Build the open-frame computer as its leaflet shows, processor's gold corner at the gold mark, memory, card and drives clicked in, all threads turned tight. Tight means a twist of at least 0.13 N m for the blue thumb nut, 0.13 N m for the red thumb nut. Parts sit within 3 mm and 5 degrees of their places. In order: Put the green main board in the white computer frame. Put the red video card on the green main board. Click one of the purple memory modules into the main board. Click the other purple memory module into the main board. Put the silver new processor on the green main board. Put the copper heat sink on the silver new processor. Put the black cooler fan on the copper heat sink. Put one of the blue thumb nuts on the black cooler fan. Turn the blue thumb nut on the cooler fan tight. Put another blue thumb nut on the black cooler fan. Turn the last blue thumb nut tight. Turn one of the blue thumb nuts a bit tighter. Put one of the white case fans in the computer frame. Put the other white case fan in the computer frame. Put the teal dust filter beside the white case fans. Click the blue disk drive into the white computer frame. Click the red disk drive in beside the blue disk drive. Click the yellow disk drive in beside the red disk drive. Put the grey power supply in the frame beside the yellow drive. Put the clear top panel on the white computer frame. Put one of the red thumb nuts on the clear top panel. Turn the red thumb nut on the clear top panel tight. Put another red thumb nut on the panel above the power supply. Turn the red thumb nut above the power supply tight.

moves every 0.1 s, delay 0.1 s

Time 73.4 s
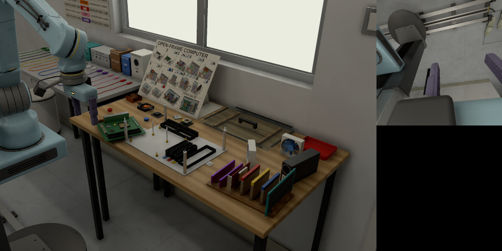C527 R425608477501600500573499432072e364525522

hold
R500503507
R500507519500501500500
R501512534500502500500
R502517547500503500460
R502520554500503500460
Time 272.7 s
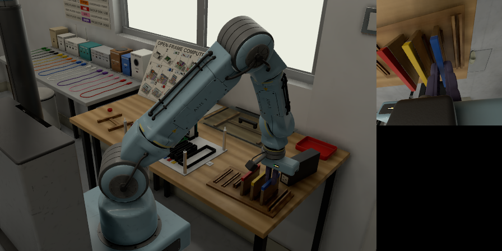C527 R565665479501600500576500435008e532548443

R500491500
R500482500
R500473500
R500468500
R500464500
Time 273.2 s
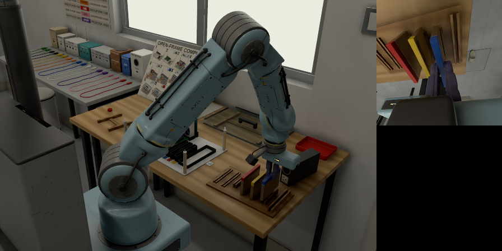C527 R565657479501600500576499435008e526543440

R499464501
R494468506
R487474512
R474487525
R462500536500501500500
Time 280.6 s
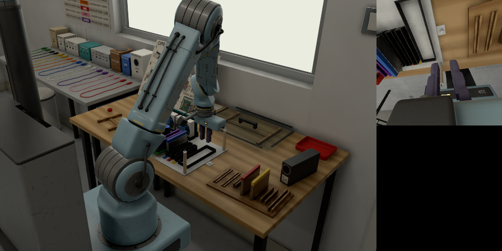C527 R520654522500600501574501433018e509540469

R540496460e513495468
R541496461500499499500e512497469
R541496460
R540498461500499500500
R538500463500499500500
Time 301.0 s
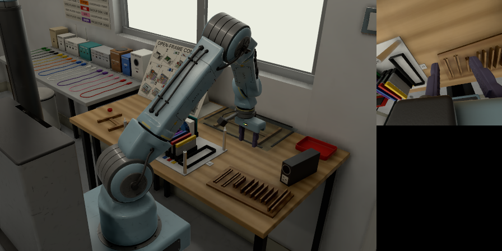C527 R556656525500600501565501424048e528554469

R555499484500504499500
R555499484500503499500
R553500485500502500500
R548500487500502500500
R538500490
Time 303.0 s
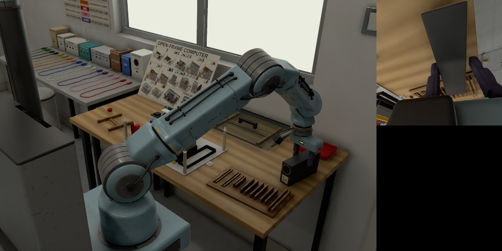C527 R595666514501600500559500419048e545572465

R500500499500500500460
R500500499500500500460e502501496
R500500500500500500460
R500500500500500500460
R500500500
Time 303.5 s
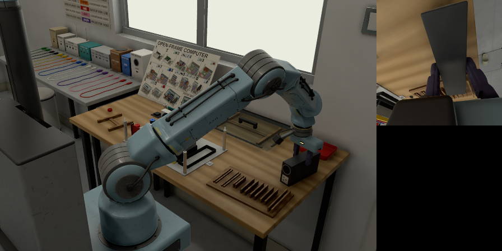C527 R595666514501600501558500419040e545572464

hold
hold
hold
R498490501
R493479502
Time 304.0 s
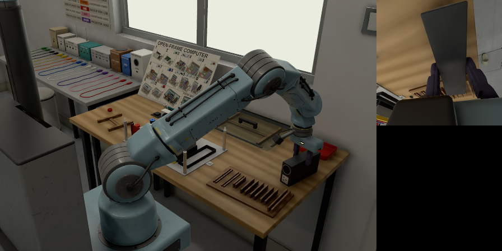C527 R595665514500600501558500419040e545572464

R479468507500499500500
R464464511
R454469514499498499500
R448476515499497499500
R446482517500496500500
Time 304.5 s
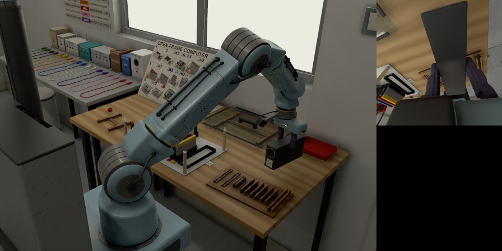C527 R575650520501600501561500421040e532556465

R445483517500496500500
R445483517500496500500e474479504
R445483517500496500500
R446484516500496500500
R446484516499496500500
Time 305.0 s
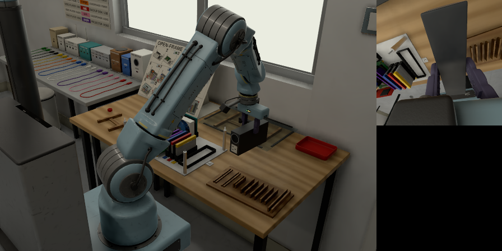C527 R545642529500600501567501425040e517544467

R446483517499496500500
R446485516500497500500
R445490516500497500500
R447497516500497500500
R457513514
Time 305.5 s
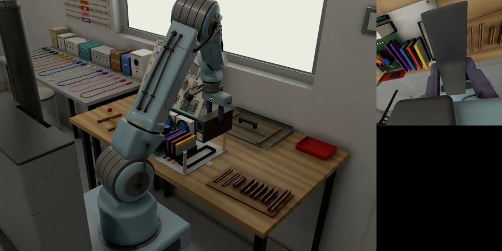C527 R515637538500600501571501430040e503539472

R470527509500498499500
R485534505e506514521
R495533501e511516518
R501530499e509515516
R500524499e505512514
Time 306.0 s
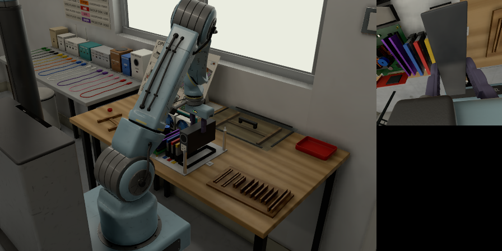C527 R507654541500600501572501431040e505545482

R500514500e502508510
R501507500e501505506
Re500502502
hold
hold
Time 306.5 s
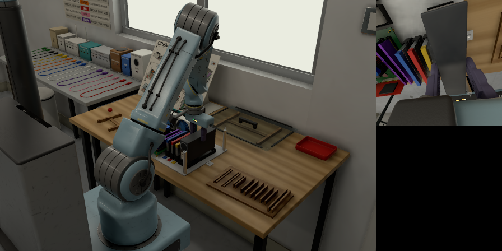C527 R507659541501600501572500431040e506548485

R500498500
hold
R500501500499500500500
R499503500
R499504500
R499503499
R500503499
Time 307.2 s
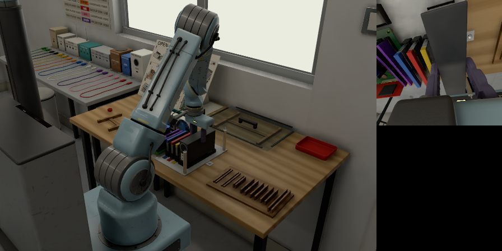C527 R507661541500600501572500431040e506549486

R500504500
R500504500
R500503500
R500503499
R500502500
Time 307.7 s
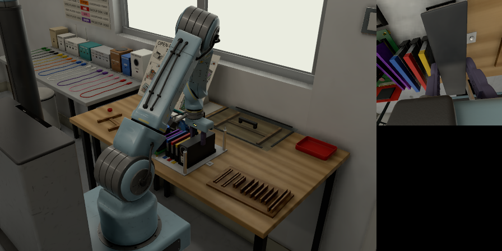C527 R507664541500600501572500431040e507551488

hold
hold
R500498500
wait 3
R500500500500500500510
R500500500500500500505
hold
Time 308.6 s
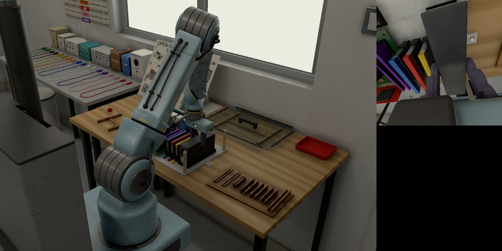C527 R507665541500600501572501431043e507551488

hold
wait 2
R499499500
R499492500
R500483500
R503474501
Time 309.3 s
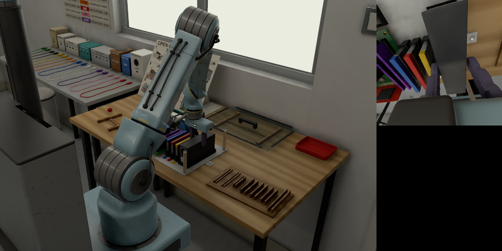C527 R507662541500600501572500431045e506549486

R507471502500497500500
R521476506500488500500
R535486509499478500479
R542494511499472500500
R540498511500470500500
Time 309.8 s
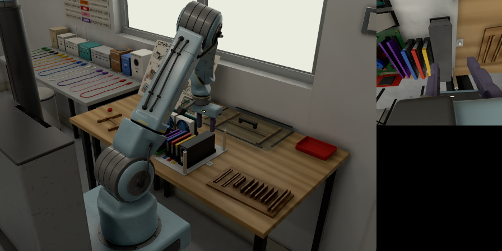C527 R518651544501600500586500449037e512549481

R540499511500469500500
R540500510500470500500
R533500508500477500500
R525500506500485500500
R515500505501491500500e511509499
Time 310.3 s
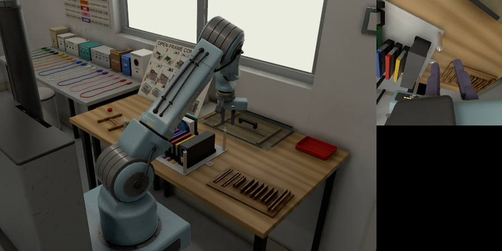C527 R538650549500600500600500497024e524558481

R508500503501496500500
R503500500500499500500
R500500500
hold
hold
B500503500
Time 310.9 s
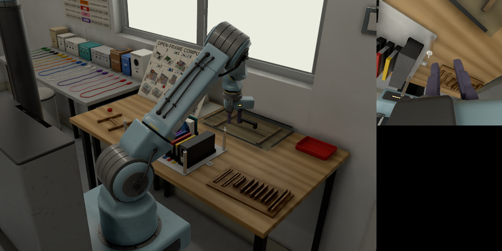C527 R541650550500600501600500503024e526559480

B500513500
B500527500
B500541500
B500550499
B500555499
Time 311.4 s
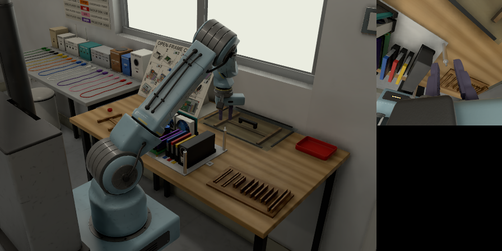C527 R530650561500600501600500502024e514559491

B500555499
B500551500
B500541500
B500529500
B499514500
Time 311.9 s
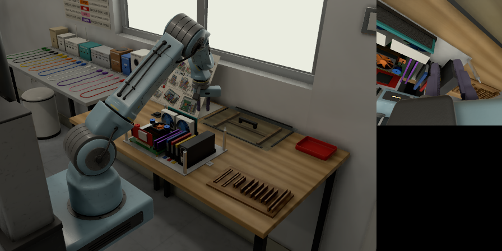C527 R512650578500600500600500502024e496559508

hold
hold
hold
hold
hold
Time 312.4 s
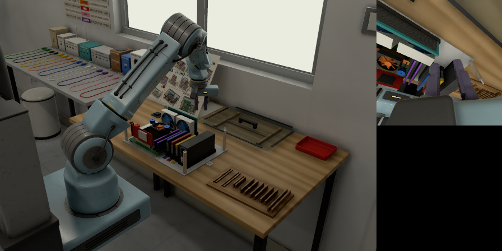C527 R511650578500600501600500502024e495559509

R513504504500496499500
R527507508500491499500
R543512513500484498500
R554515516501477496500
R559517518502472495500
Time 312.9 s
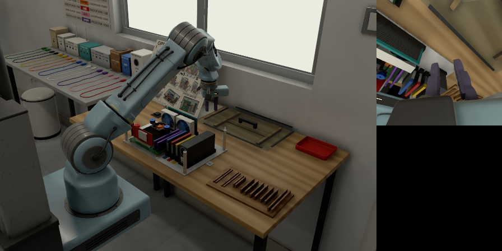C527 R528655583504600501597496525024e502570513

R559516518502469495500
R554515517502472495500
R549514516502476496500
R542512513502481497500
R535510511502486498500
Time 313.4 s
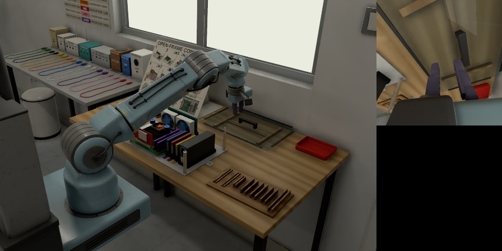C527 R556663591509599507574489566024e509593520

R525508509502491499500
R514506505501496499500
R506504502
hold
hold
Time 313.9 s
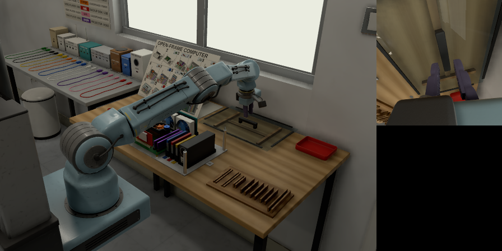C527 R563666594510599509568487572024e509604525

hold
R500508500
R501517501501500499500
R501520501
R501515501
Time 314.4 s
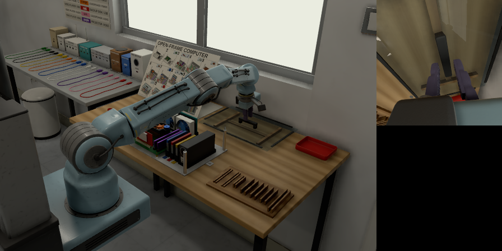C527 R563671594510599510568485572024e510606525

R502512502
R502509503
R501504502
R501501500
hold
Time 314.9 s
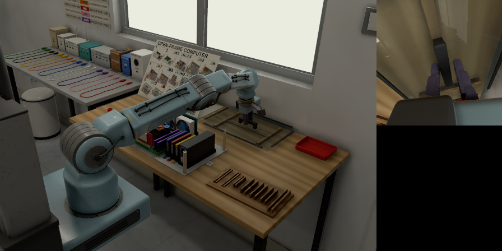C527 R564675595510599510568485572024e509611527

R500500500500500500476
R500500500
hold
hold
hold
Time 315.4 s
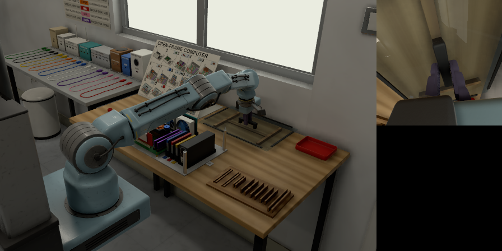C527 R564675595510599510568485572017e509611527

hold
hold
hold
R500490500
R500479499
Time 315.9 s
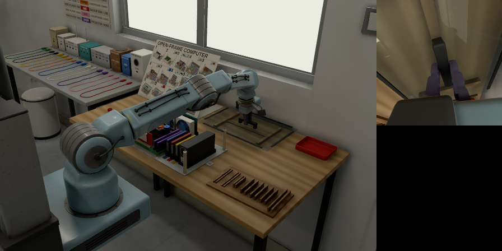C527 R564674595510599510568486572017e509610527

R498463497
R496454494
R491450487500500500500e503454479
R485454481e505449471
R480464475499500501500
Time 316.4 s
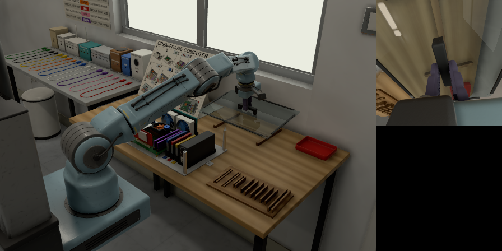C527 R560652590510599510568486572015e510589518

R475475473
R471482471499500502500
R465486468499500502500
R460492466498500502500
R453494467498500502500
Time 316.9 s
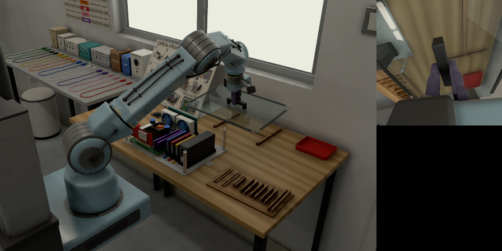C527 R543643573507599508568489572015e507565500

R450494471498500502500
R446494474497500503500e482470480
R445494479497500503500e481475485
R444494484498500502500
R443493489498500502500
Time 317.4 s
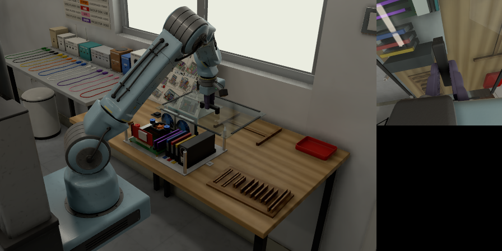C527 R514641560503600504569495572015e496549490

R442494494498500502500
R443496498498500502500
R453503501
R467513501499500501500
R483520501
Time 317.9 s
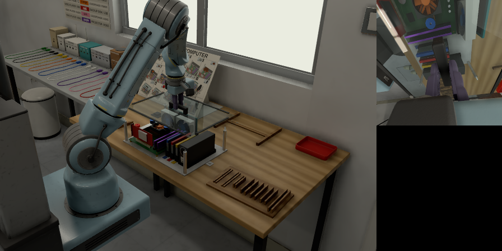C527 R488642559501600501569499572015e486543493

R494521501
R500516501
R500509500
R500502500
hold
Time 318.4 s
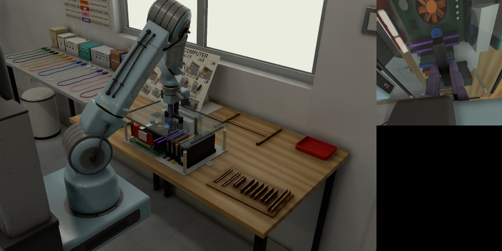C527 R486650559500600500569500572015e488546497

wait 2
R500500500
R500502501501499499500
R500504501
R500504501
R500504500
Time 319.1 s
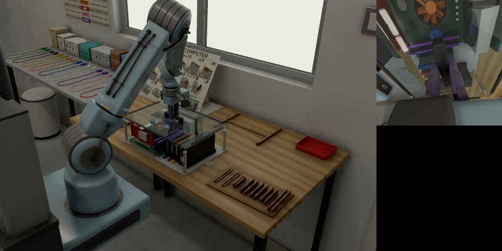C527 R486651559501600501569498573015e488546498

R500504500
R500504500
R500504500
R500504500
R500503500e505504501
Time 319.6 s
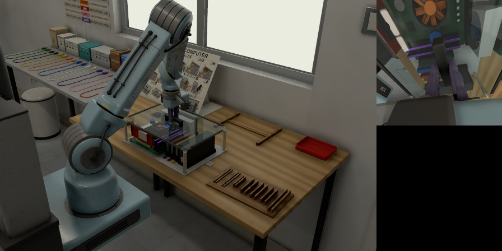C527 R486654559501600501569499573015e489548499

R500502500e504503500
hold
hold
hold
hold
R500500500500500500510
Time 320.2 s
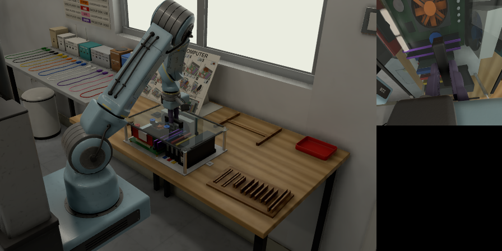C527 R486655559501600501569499573015e490549499

R500500500500500500505
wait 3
R500500499
R500498499
R499489499
R498481501500501500500
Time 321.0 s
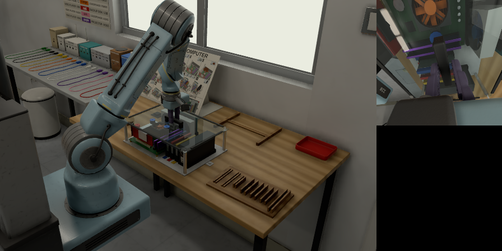C527 R486654559501600501569499573021e490547498

R494477507501508500500
R488479514501516500500
R483488518500524501500
R482498520501530501509
R483504520501532501500
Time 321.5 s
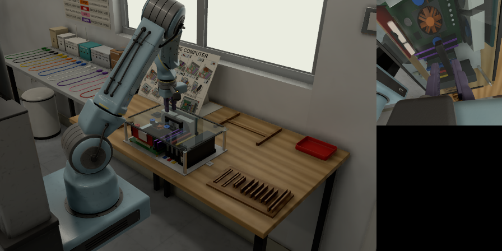C527 R480645565500600502586499550021e482544501

R484504518502532500500
R485505517502533500500
R486504516502533500500
R487504516502533500500
R487503515501533500500e487502515
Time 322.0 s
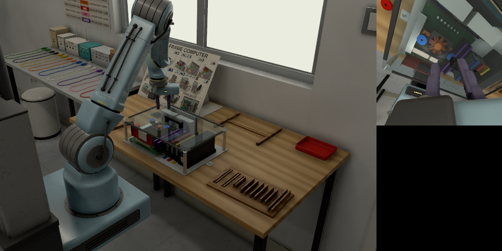C527 R472647575502600505600499491030e473544510

R488503515502533500500
R488504515502533500500
R487504514502533499500
R488503514501533499500
R488503514501533499500
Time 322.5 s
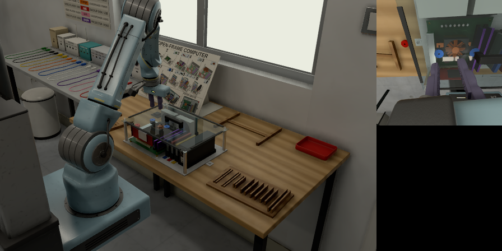C527 R465649583506600506576499435030e464546519

R488504515501533499500
R487504515501533499500
R487503515501532498500
R487504515501532498500
R485504516501533498500
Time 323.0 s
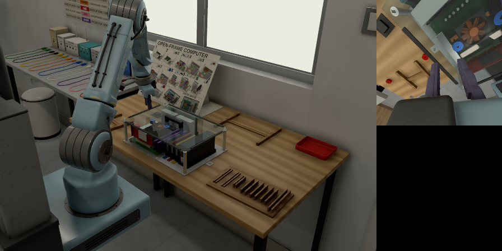C527 R459651591510599502524500403030e452549527

R485504517501533498500e482512517
R483506518500532499500
R482511520500531499500
R481517521500527498500
R487526513500517499500
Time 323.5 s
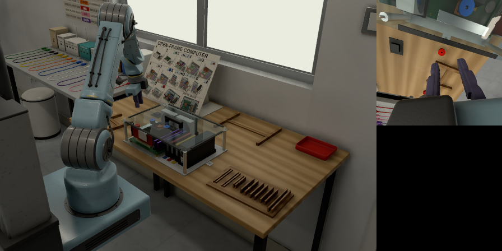C527 R449655601513599496465500406030e441558538

R496533505
R501532500
R500529500
R500520500
R500510500
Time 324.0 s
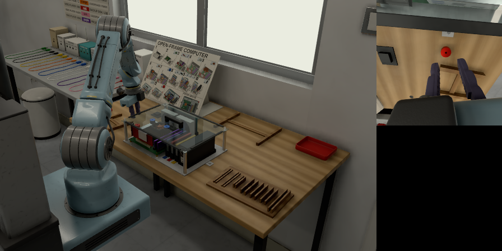C527 R447671603513599494455500411030e440567545

R500504500
hold
hold
hold
hold
R501507499500501500500
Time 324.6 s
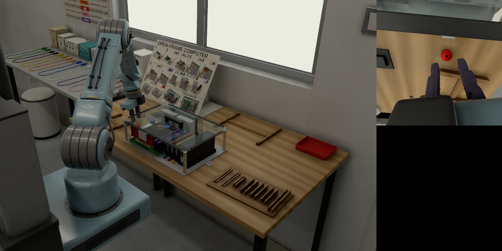C527 R447673603512599494456501410030e440568545

R502513498
R502515499
R501512499
R500510499
R500507498
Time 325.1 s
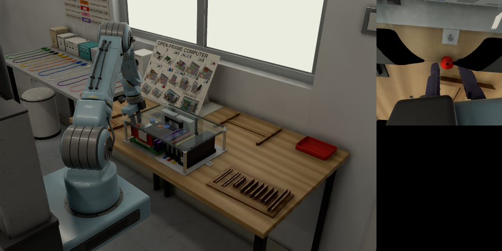C527 R448679603512599494455501411030e440571547

hold
hold
R500500500500500500470
hold
hold
